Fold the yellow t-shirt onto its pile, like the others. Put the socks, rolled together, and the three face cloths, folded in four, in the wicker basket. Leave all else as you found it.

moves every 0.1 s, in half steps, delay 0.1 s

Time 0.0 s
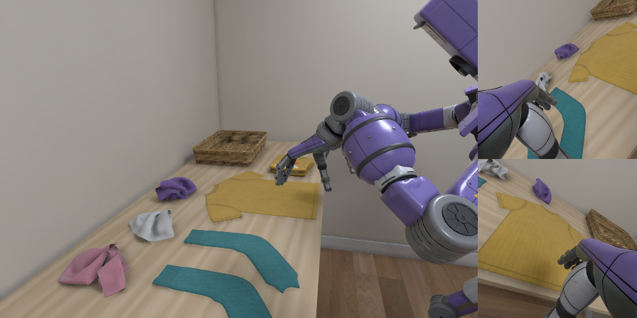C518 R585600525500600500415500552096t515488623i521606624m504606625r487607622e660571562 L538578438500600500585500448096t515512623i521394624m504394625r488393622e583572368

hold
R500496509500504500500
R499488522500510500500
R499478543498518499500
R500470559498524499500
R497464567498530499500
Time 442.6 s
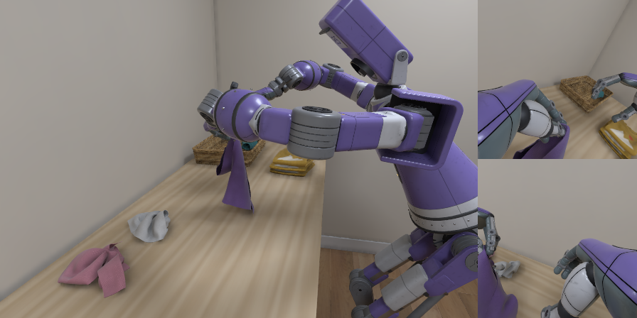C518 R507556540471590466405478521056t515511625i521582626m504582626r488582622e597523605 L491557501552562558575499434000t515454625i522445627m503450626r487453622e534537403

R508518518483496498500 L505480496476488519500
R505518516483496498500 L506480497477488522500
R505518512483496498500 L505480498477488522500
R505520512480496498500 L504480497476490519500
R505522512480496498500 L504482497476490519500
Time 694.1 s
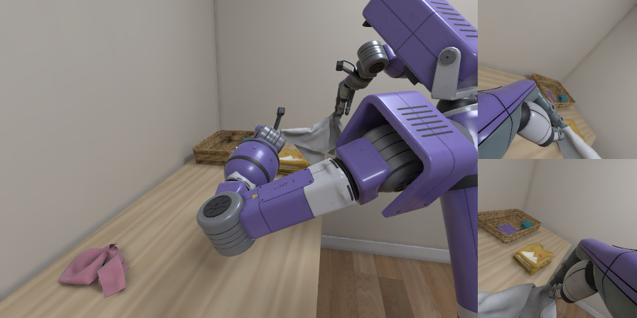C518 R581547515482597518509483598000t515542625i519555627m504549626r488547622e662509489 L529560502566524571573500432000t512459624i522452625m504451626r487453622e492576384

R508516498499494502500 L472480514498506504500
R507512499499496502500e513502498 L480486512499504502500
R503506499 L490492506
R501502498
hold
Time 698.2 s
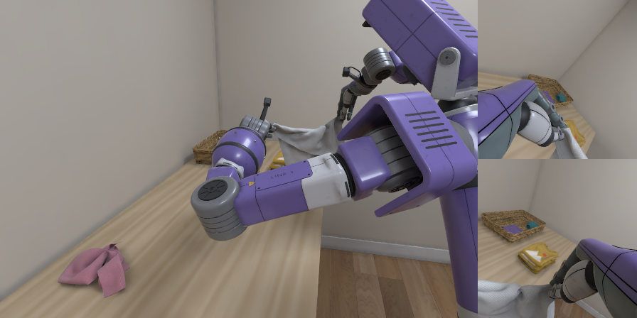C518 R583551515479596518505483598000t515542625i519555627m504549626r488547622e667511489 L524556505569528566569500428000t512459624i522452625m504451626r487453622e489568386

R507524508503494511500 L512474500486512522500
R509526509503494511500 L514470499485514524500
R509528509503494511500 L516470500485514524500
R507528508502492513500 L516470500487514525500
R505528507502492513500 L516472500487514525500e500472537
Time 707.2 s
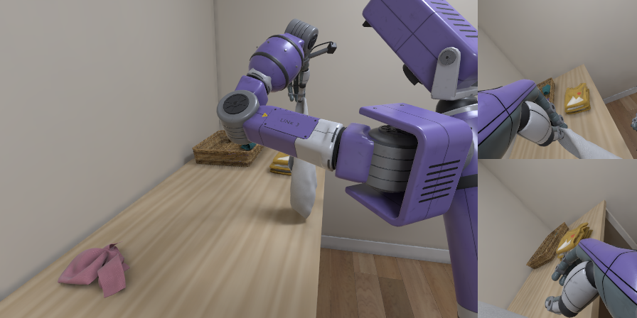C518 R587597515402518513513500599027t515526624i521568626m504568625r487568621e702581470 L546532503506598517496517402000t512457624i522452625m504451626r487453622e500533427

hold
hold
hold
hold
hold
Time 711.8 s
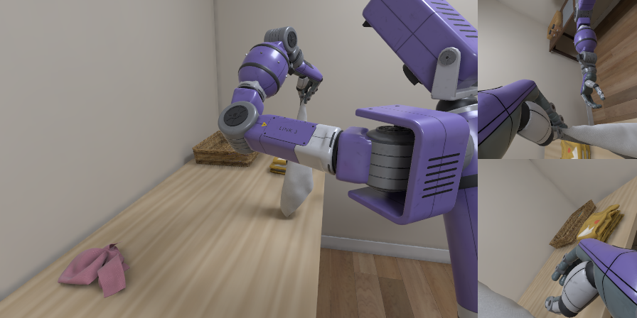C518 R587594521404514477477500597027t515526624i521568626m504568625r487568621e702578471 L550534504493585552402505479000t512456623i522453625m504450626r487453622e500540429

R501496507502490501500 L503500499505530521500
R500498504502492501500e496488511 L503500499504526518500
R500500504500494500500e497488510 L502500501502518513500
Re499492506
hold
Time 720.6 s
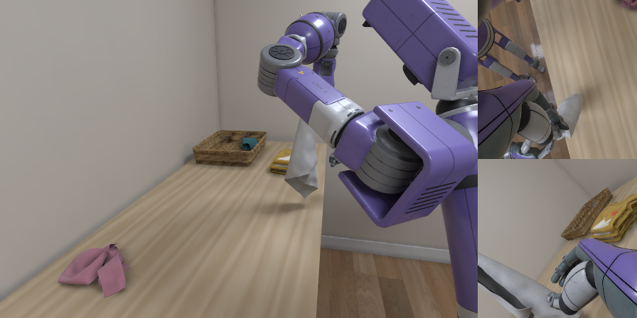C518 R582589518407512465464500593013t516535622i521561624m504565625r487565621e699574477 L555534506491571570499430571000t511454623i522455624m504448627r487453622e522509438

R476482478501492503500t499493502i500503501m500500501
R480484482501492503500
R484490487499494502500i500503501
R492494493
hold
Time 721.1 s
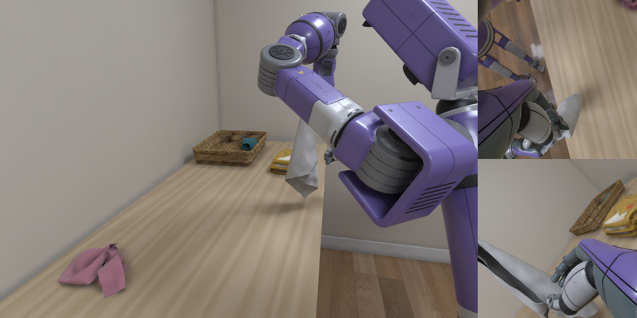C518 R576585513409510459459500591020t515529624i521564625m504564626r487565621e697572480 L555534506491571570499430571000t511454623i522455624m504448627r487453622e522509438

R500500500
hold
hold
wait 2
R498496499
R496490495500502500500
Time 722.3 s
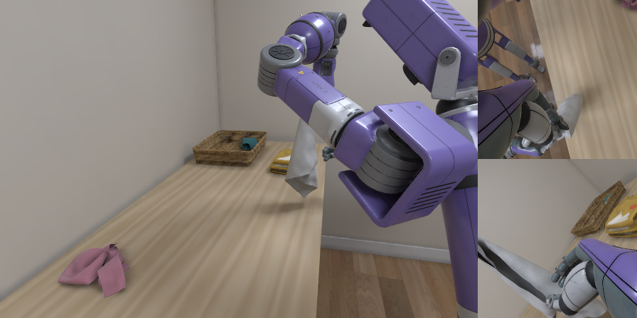C518 R574581511408509461461500592020t515529624i521564626m504564626r487565621e696571480 L555534506491571570499430571000t511454623i522455624m504448627r487453622e521509438

R483484489499502502500
R480486487498504504500
R479488488
R479490488501502503500
R478490490501502503500
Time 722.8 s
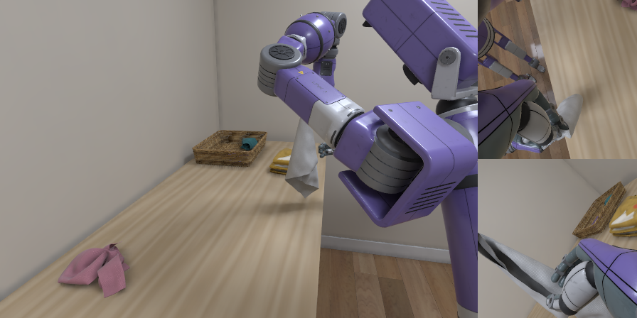C518 R569577508407507463463500593020t515529624i521564626m504564626r487565621e694573481 L555534506491571570499430571000t511454623i522455624m504448627r487453622e521509439

R476492489499502502500
R478494490499502502500
R476496489499502502500
R476500489
R477500488
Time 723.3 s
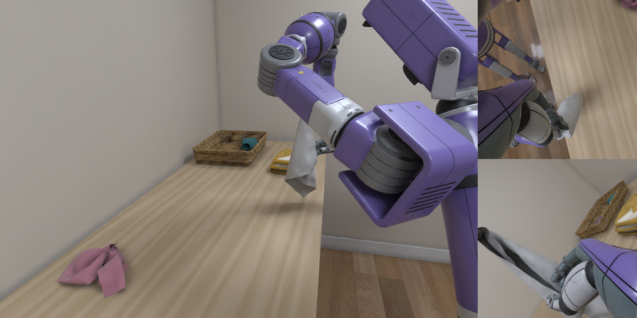C518 R563575506406505465465500594020t515529624i521564626m504564626r487565621e689576483 L555534506491571570499430571000t511454623i522455624m504448627r487453622e522509438

R477500488
R481500489
R486500492
hold
R498500499
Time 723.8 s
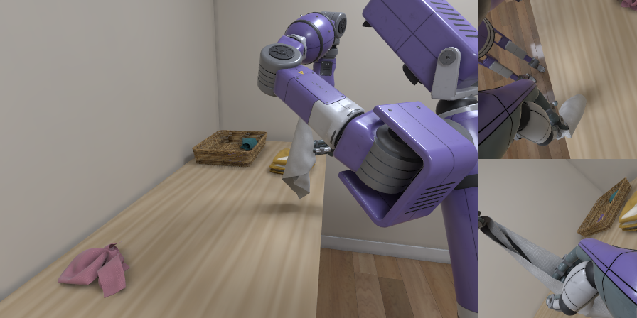C518 R558575503406505465465500594020t515529624i521564626m504564626r487565621e684579484 L555534506491571570499430571000t511454623i522455624m504448627r487453622e522509438

hold
hold
hold
hold
hold
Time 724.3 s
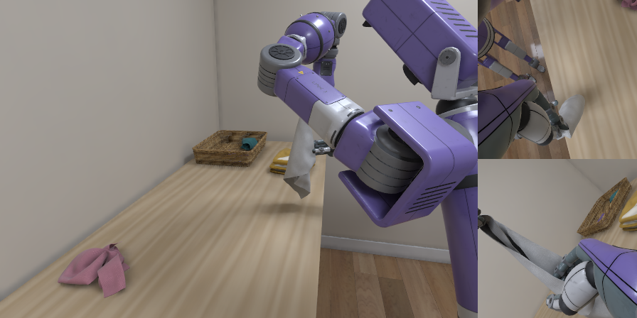C518 R558575503406505465465500594020t515529624i521564626m504564626r487565621e684579484 L555534506491571570499430571000t511454623i522455624m504448627r487453622e521509439

hold
hold
hold
hold
hold
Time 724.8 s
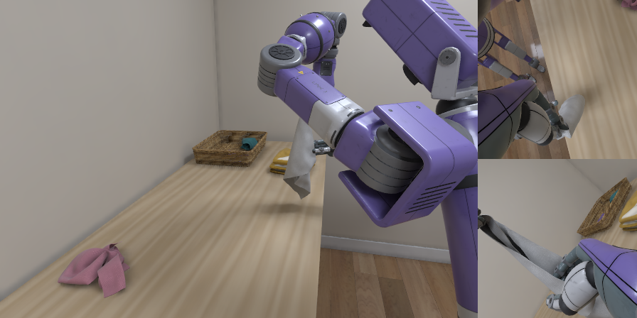C518 R558575503406505465465500594020t515529624i521564626m504564626r487565621e684579484 L555534506491571570499430571000t511454623i522455624m504448627r487453622e521509439

hold
hold
R500506500
R500512500
R500518500
R500524500
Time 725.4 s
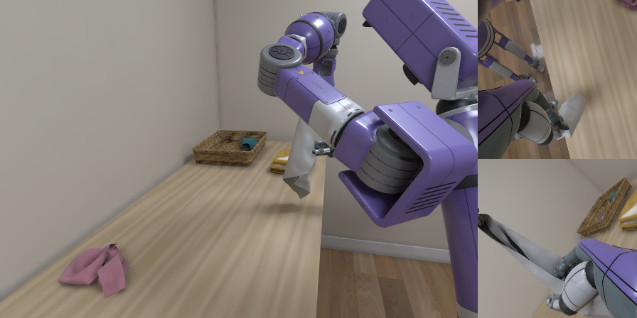C518 R558576503406505465465500594020t515529624i521564626m504564626r487565621e684580484 L555534506491571570499430571000t511454623i522455624m504448627r487453622e521509438

R502528501
R502528501
R500526500
R500526500
R500526500
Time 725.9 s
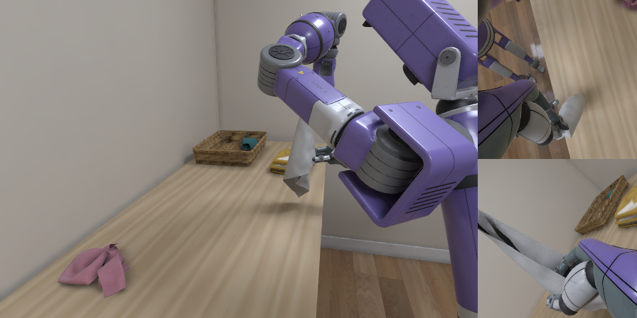C518 R558583503406505465465500594020t515529624i521564626m504564626r487565621e684584481 L555534506491571570499430571000t511454623i522455624m504448627r487453622e521509439

R502526501
R502522501
R500516500
hold
hold
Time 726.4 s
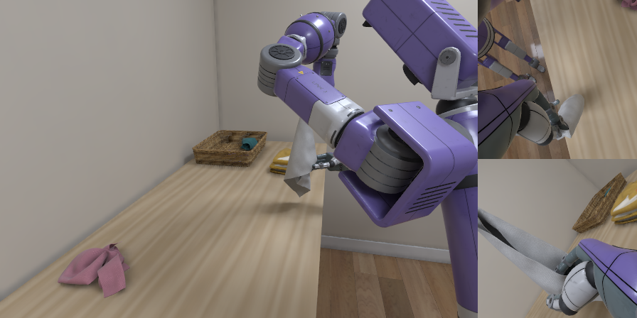C518 R558589503406505465465500594020t515529624i521564626m504564626r487565621e683588478 L555534506491571570499430571000t511454623i522455624m504448627r487453622e521509439

hold
hold
hold
hold
hold
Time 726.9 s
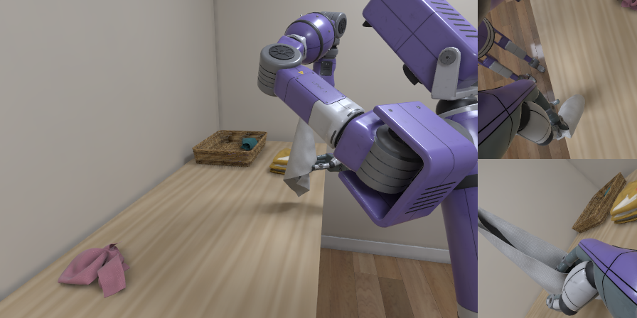C518 R558589503406505465465500594020t515529624i521564626m504564626r487565621e683589478 L555534506491571570499430571000t511454623i522455624m504448627r487453622e521509439

hold
hold
R505500503
R511500506
R514500508
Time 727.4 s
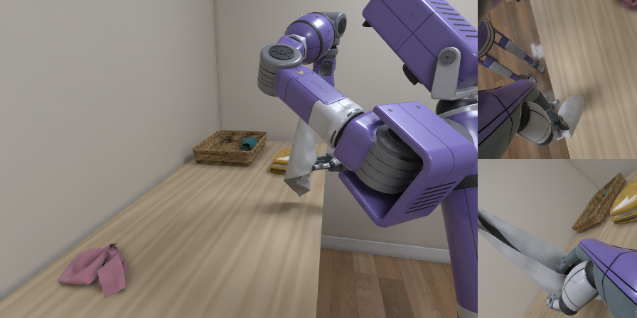C518 R559589504406505465465500594020t515529624i521564626m504564626r487565621e683589478 L555534506491571570499430571000t511454623i522455624m504448627r487453622e521509438

R512500507
hold
hold
hold
hold
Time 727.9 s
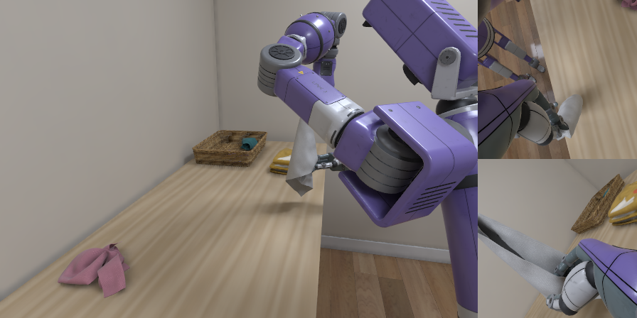C518 R561589505406505465465500594020t515529624i521564626m504564626r487565621e685588478 L555534506491571570499430571000t511454623i522455624m504448627r487453622e521509438

hold
hold
hold
hold
hold
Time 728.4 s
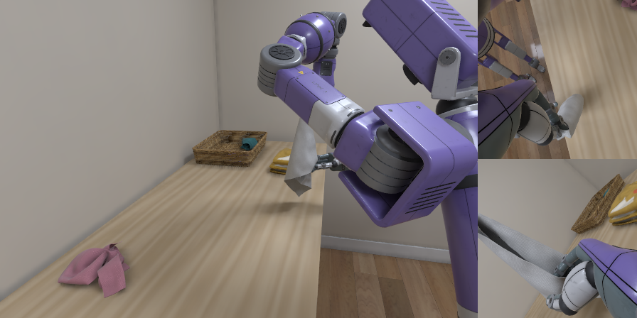C518 R561589505406505465465500594020t515529624i521564626m504564626r487565621e685588478 L555534506491571570499430571000t511454623i522455624m504448627r487453622e521509439

hold
Rt500501500i500499500m500499500
Rt500505500i500494500m500494500r500496500
hold
Rt500505500i500494500m500494500r500496500
Rt500504500i500494500m500494500r500496500
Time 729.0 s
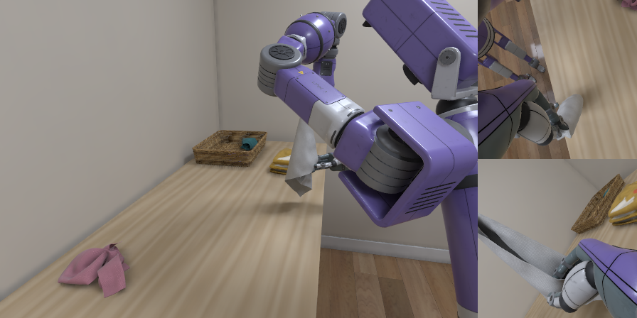C518 R561589505406505465465500594011t515533624i521559626m504559626r487561621e685588478 L555534506491571570499430571000t511454623i522455624m504448627r487453622e521509439

Rt500504500i500494500m500494500r500496500
Rt500504500i500494499m500494499r500496500
Rt500504500i500493499m500494499r500495500
Rt500505500m500494500r500495500
Rt500506500i500494499r500495500
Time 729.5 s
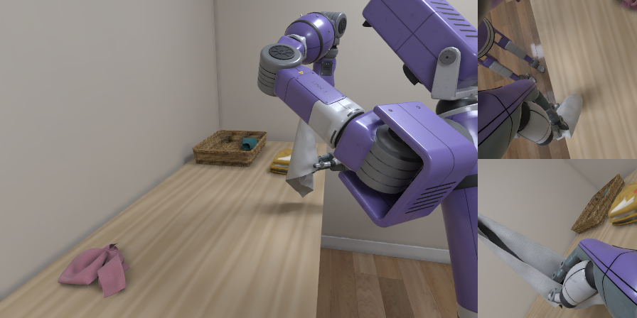C518 R561589505406505465465500594000t515537625i521552626m504551626r487555621e685588478 L555534506491571570499430571000t511454623i522455624m504448627r487453622e521509439

Rt500505499i500496499m500498499r500494500
Rt501515495i499491497m500495497r500495500
Rt502523492i498486495m501493496
Rt502527489i498484493m501491495
hold
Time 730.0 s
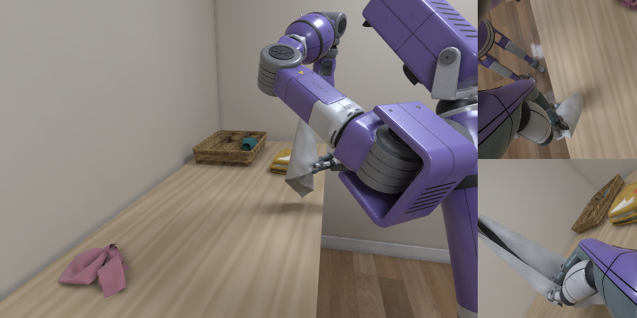C518 R561589505406505465465500594000t515537626i521550625m504550626r487548621e685588478 L555534506491571570499430571000t511454623i522455624m504448627r487453622e521509439

hold
Rm501492496
hold
hold
hold
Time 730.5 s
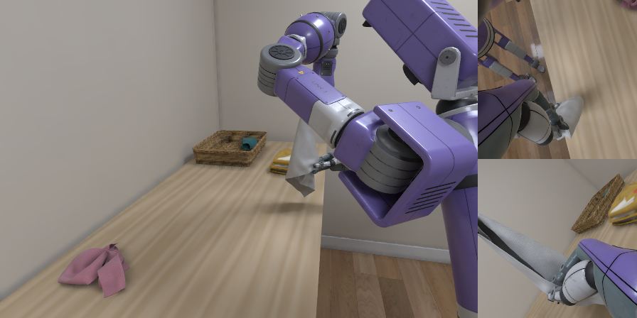C518 R561589505406505465465500594000t515537626i520549625m504549626r487547621e685588478 L555534506491571570499430571000t511454623i522455624m504448627r487453622e521509439

hold
hold
hold
hold
hold
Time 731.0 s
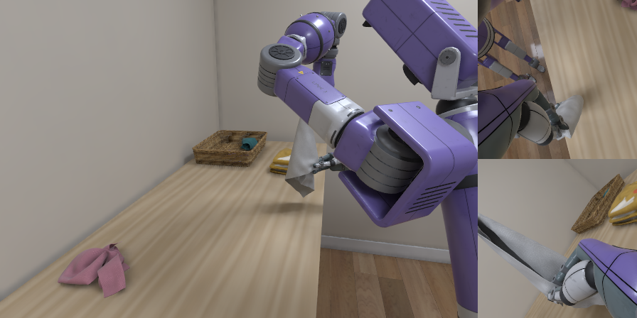C518 R561589505406505465465500594000t515537626i520549625m504549626r487547621e685588478 L555534506491571570499430571000t511454623i522455624m504448627r487453622e521509439

R504498500501500498500 L498500499500496496500
R510494503503502495500 L496500500500490491500
R514488503502504492500 L491498500500484484500
R516486504503506490500 L489498499500480479500e485504490
R517486502504506489500 L488500498499478477500e482504488
R517486502504506489500 L489500496499478477500
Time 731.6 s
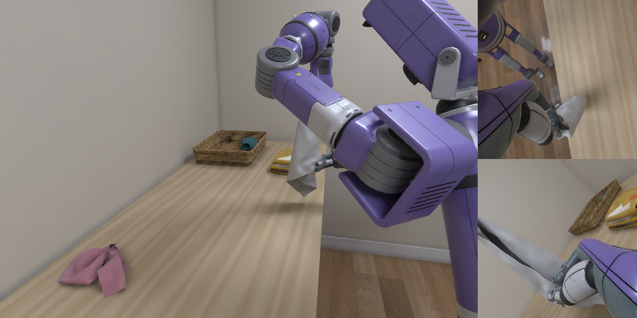C518 R563587505406510468468500595000t515537626i520549625m504549626r487547621e688583479 L554534506491572569485430570000t511454623i522454624m504448627r487453622e519510437

R516484504504506489500 L488500498501478478500
R514486503504506489500 L488502498501478478500
R514484503504506489500 L488500498501476478500
R513484501504506489500 L488500498500476479500
R513484501504506489500 L485500499500476479500
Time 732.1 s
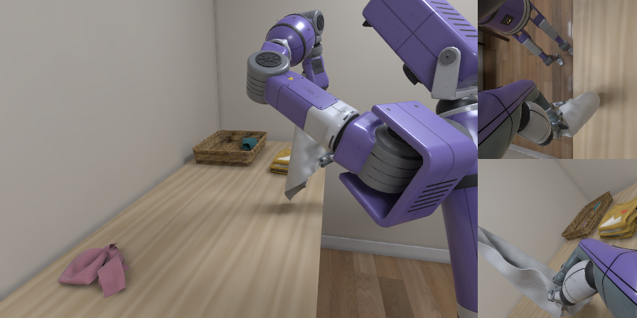C518 R567584506406521474473500596000t515537626i520549625m504549626r487547621e692574482 L551534505492573567457436564000t511455623i522454624m504448627r487453622e514513435

R512484500504506489500 L486500497501478478500
R508484498504506489500 L486500497503476479500
R505484496504506489500 L485500499502476480500
R505484496504508489500 L485500499501476478500
R506484497504508489500 L485500499501478478500
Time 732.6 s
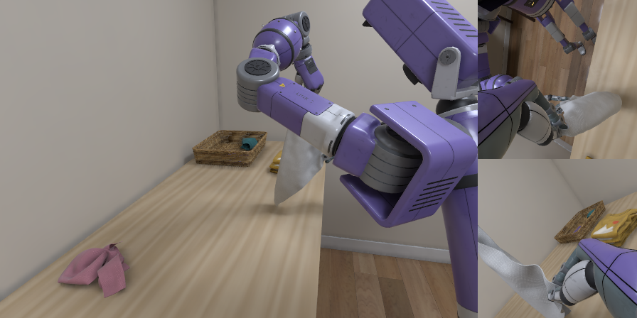C518 R570580506407532480479499598000t515537626i520549625m504549626r487547621e694567483 L547534505491574566433446551000t511455623i522454624m504448627r487453622e508516431

R505486496502506488500 L483502498500478479500e479510480
R505486496502506488500 L483502498497476480500e482506479
R505484496504506489500 L483502498497474480500
R504484497504508489500 L483502498497476480500
R502486496504508489500 L483504498495476479500
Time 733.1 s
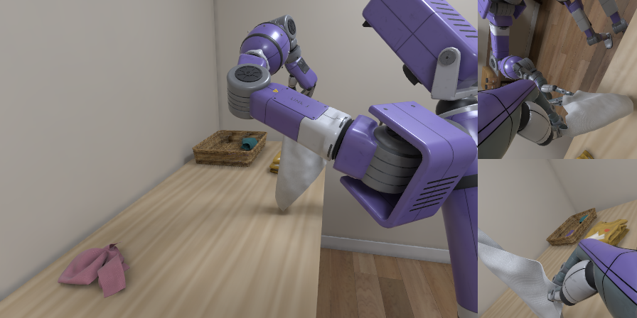C518 R572576505410542487485498599000t515537626i520549625m504549626r487547621e693562485 L543534504491577563415461535000t511454623i522454624m504448627r487453622e503519426

R502486496502508488500 L482502499495476479500
R502486496502506488500 L482504499495476479500
R502486496503508490500 L482504499494476481500
R502488496503508490500 L483504498494476481500
R502486496503508490500 L483504498494476481500
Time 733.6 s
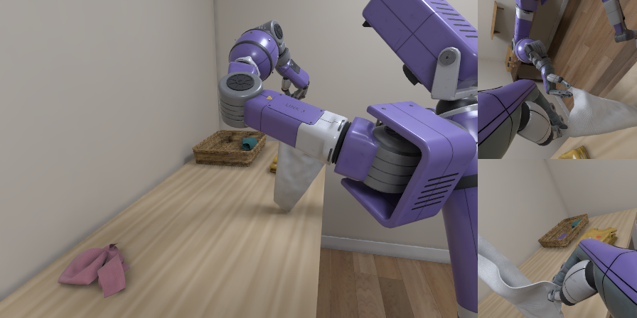C518 R573573505414551495492496600000t515537626i520549625m504549626r487547621e690558488 L538535503492581558404478517000t511454623i522454624m504448627r487453622e499523422

R501490498503506490500e485480510 L487504499497480485500
R500492500502504492500 L490502501497484489500
R500496500 L494500499498492495500
L498500499
L500500500
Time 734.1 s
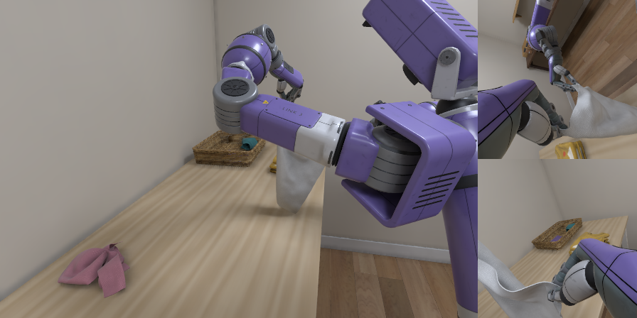C518 R573571505418557500496495600000t515537626i520549625m504549626r487547621e687555490 L535536503493584554400490502000t511454623i522453624m504448627r487453622e497525419

hold
hold
hold
hold
hold
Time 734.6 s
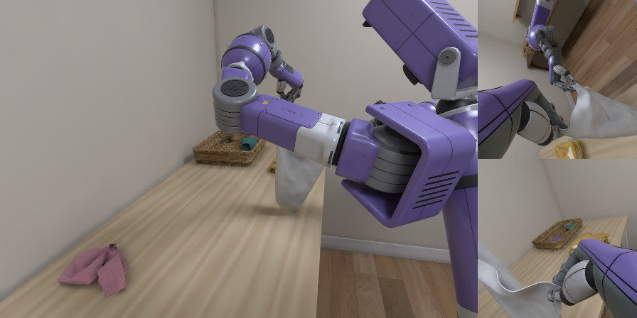C518 R573571505418557500496495600000t515537626i520549625m504549626r487547621e687555490 L535536503493584554400490502000t511454623i522453624m504448627r487453622e497525419

hold
hold
hold
hold
hold
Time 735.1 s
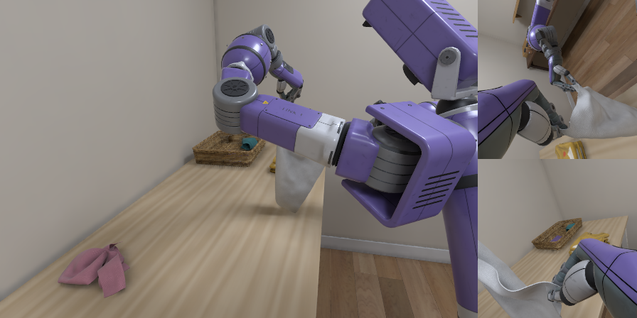C518 R573571505418557500496495600000t515537626i520549625m504549626r487547621e687555490 L535536503493584554400490502000t511454623i522453624m504448627r487453622e497525419

hold
hold
hold
hold
hold
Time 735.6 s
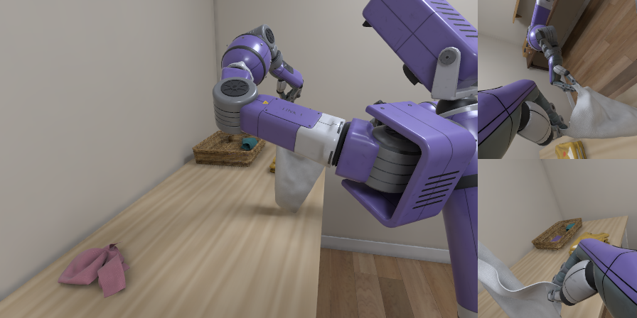C518 R573571505418557500496495600000t515537626i520549625m504549626r487547621e687555490 L535536503493584554400490502000t511454623i522453624m504448627r487453622e497525419

hold
R499496497499502497500 L497502501497494496500
R498494495501502494500 L493506501498488492500
R496490491502502488500 L486510501497480489500
R496488491501504485500 L481512501494476485500e490502481
R494486490502504483500 L480514503493474485500
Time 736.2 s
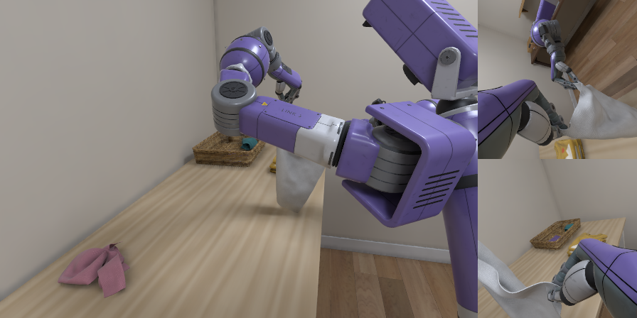C518 R573570504421561501497494600000t515537626i520549625m504549626r487547621e685553491 L534537503493585552400495494000t511454623i522453624m504448627r487453622e496527417

R494488490502504483500 L480514503494472485500
R494486490502504483500 L480514503494472485500
R495488488501504482500 L480514503493472485500
R494488490502504480500 L480514503493472485500
R494488490502502480500 L479516505494474485500
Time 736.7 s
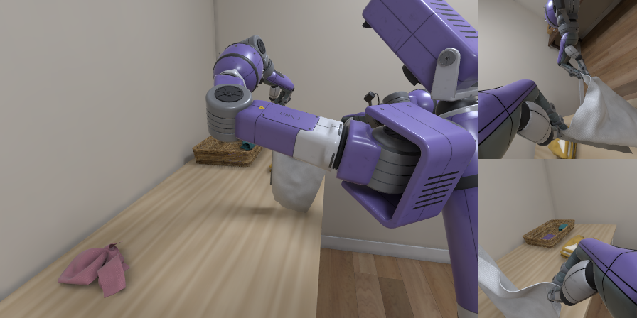C518 R572567501431572505500493600000t515537626i520549625m504549626r487547621e677547495 L528541503493589545405507470000t511454623i522453624m504448628r487453622e493528413

R492488489501502482500e466466509 L477518504493474487500
R492488489502504483500 L480518503492472486500
R492490489503504481500 L482514504492472486500
R492492489502502480500 L480516503494472485500
R490490490502502480500 L479518505494472485500
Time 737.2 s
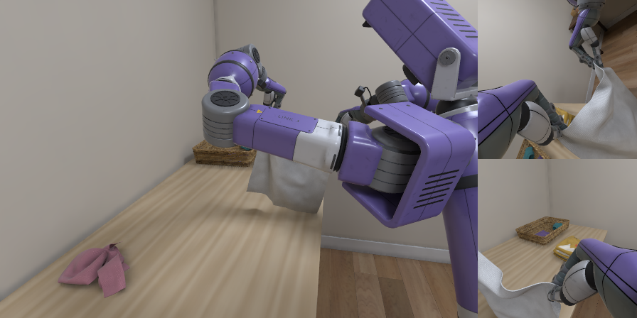C518 R571565499444582508501491600000t515537626i520549625m504549626r487547621e667539497 L523545504494593537417516447000t511454623i522453624m504448628r487453622e491530409

R490490490501502482500 L480520503492472486500
R490492490501502482500 L480518503492474486500
R491492491502502480500 L482518504492474486500e498496492
R490492490502502480500e462462495 L481518506491472488500
R490492490499502481500e464458491 L481516506490472490500
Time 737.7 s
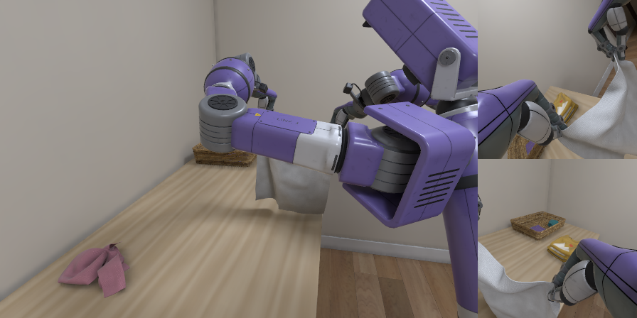C518 R569563496459591510501490599000t515537626i520549625m504549626r487547621e656533498 L518551505498596529435521427000t511454623i522453624m504448628r487453622e490531406

R490492490499502481500e465458490 L482518504490472490500
R488494489501502482500e463462489 L482520504488472489500
R487492491501502482500e464462487 L482516504490474490500
R487492491501502482500e465462485 L481518506488474489500
R489494492501500482500e463470484 L484520505488474489500
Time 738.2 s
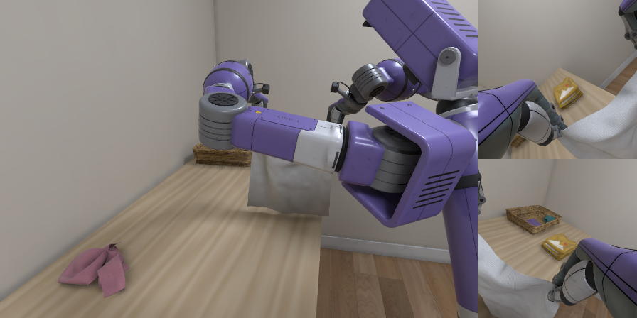C518 R566561493475596510501490599000t515537626i520549625m504549626r487547621e646522495 L514555506502598519457518411000t511454623i522453624m504448628r487453622e490531405

R489494492501500482500e467470484 L484518505487474491500
R490496492500500484500e472472485 L486514504489478492500
R491496495500500488500e481472485 L489512503491484495500
L497506501496492498500
R498500499
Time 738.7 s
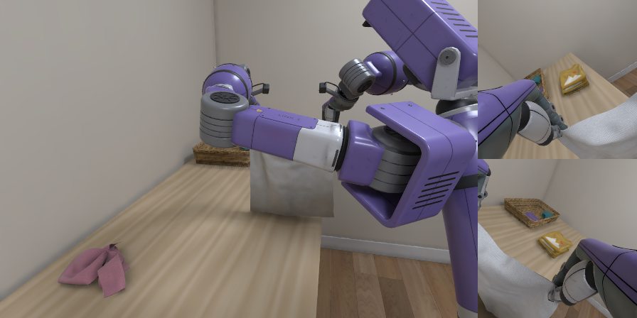C518 R564560491489599510500490599000t515537626i520549625m504549626r487547621e639514491 L510560506507599510477511403000t511454623i522453624m504448628r487453622e491530407

L500500500
hold
hold
hold
hold
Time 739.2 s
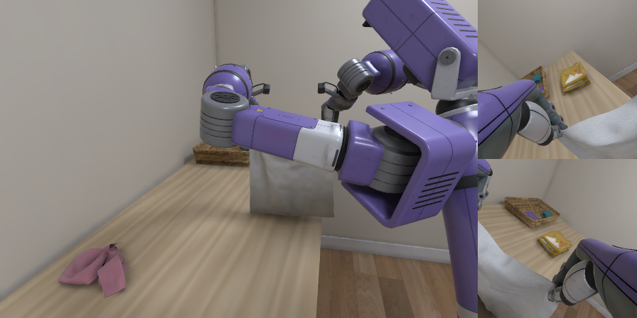C518 R564560491489599510500490599000t515537626i520549625m504549626r487547621e638514491 L510560506507599510478511403000t511454623i522453624m504448628r487453622e491530407

hold
hold
hold
hold
hold
